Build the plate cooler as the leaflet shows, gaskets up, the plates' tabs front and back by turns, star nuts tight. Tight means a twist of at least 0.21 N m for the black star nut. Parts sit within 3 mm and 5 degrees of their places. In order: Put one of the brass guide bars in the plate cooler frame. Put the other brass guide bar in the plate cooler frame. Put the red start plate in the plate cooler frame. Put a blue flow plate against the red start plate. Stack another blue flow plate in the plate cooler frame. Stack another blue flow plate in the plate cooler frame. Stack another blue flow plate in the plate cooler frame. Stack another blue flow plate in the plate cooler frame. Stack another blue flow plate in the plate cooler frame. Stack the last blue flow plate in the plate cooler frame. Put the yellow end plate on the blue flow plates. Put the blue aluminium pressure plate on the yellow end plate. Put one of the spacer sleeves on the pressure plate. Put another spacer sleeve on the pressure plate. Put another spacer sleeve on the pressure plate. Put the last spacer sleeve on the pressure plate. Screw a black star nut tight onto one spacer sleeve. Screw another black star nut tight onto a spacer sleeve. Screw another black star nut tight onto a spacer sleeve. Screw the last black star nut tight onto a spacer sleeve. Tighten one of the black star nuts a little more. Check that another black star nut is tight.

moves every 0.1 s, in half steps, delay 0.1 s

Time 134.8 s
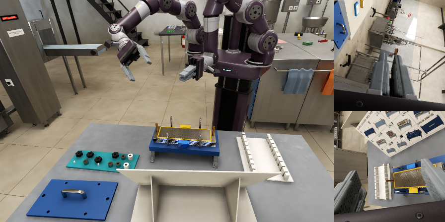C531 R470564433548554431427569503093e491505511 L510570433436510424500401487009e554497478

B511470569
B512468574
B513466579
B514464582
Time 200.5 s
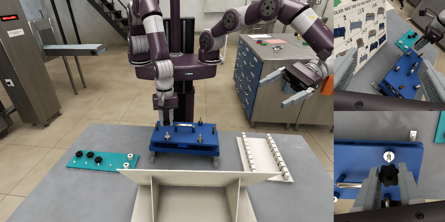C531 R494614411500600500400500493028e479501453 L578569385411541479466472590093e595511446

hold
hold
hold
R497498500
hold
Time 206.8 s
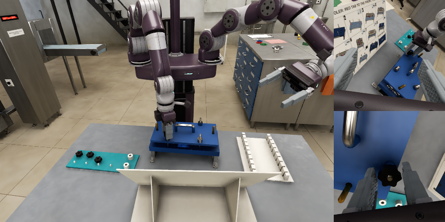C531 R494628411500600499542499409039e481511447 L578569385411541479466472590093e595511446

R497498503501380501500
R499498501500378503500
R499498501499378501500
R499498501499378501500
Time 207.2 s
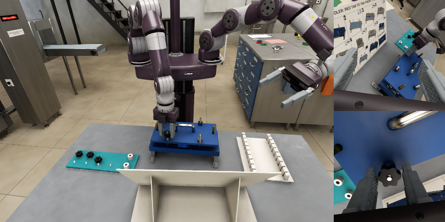C531 R494628411500600500597500475039e481511447 L578569385411541479466472590093e595511446

R497498503499380501500
R499500504499380501500
R497500503499380501500
R499498501500378503500
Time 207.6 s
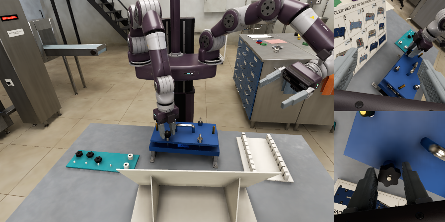C531 R494628411500600499582500558039e481511447 L578569385411541479466472590093e595511446

R499498501500378503500
R499498501499378501500
R497498503499378501500
R497498503499380501500
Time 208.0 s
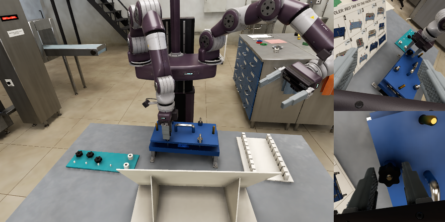C531 R494628411500600500519500598039e481512447 L578569385411541479466472590093e595511446

R499498501499380501500
R499498501499378501500
R499498501499394501461
R499498504500476500500
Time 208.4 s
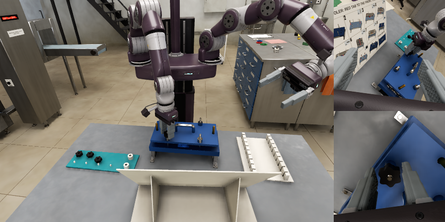C531 R494628411500600499429501570039e481511447 L578569385411541479466472590093e595511446

R497498503501564499500
R499498501501612499500
R499498501500622497500
R499498501500622497500
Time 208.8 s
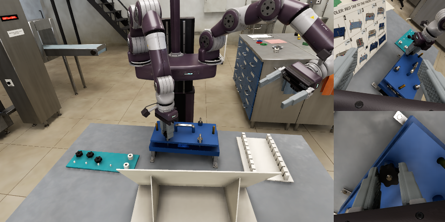C531 R494628411500600500446500584030e481511447 L578569385411541479466472590093e595511446

R499498501501622499500
R499498501501622499500
R499498501501622499500
R499498501501622499500
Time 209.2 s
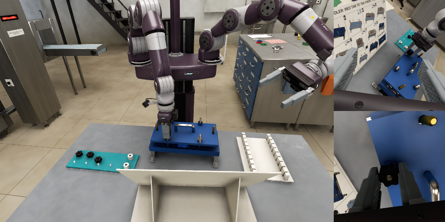C531 R494628411500600500530500595029e481511447 L578569385411541479466472590093e595511446

R499498501500620497500
R500498503500622497500
R499498504500622497500
R499498504500622497500
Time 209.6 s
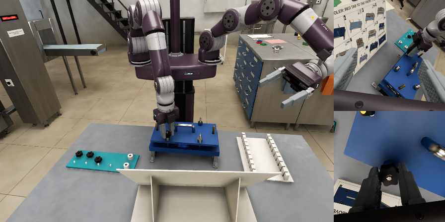C531 R494628411500600499592500538028e481512447 L578569385411541479466472590093e595511446

R499498504501622496500
R499498504501620496500
R500498503500620497500
R500498503500622497500
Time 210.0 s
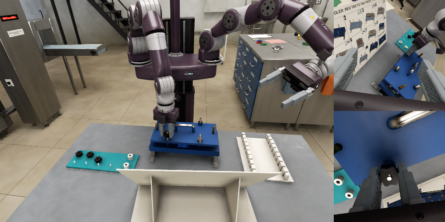C531 R494628411499600500593500464028e481512447 L578569385411541479466472590093e595511446

R500498503499622496500
R500498503499622496500
R500498503499622496500
R501498501499622496500
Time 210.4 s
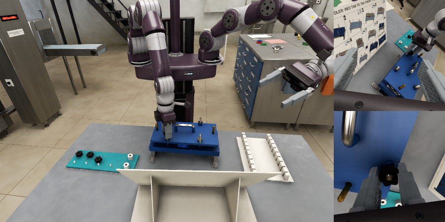C531 R494629411499600500522500402028e481512447 L578569385411541479466472590093e595511446

R501496501500620497500
R501496501500620497500
R501496501500614497500
R501496501500574497500
